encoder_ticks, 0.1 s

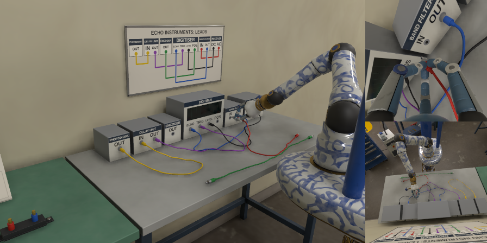R joints 65 55 49 111 -1 -16 131, 652 -185 941, 81 5 -58, -58 -4 -82, 5, tips 0 -7 145, 12 4 146, -12 3 146. Torso joints 568. Base. Camera -330 1025 1435, 72 -61 -33, -64 -77 2
2784,2673,2606,3305,2036,1868,3537,5,0,-7,145,12,4,146,-12,3,146,568,0,0,2048

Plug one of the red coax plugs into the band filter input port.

2748,2694,2564,3268,2044,1841,3549,0,0,0,141,-11,-2,132,10,-2,133,567,0,0,2048
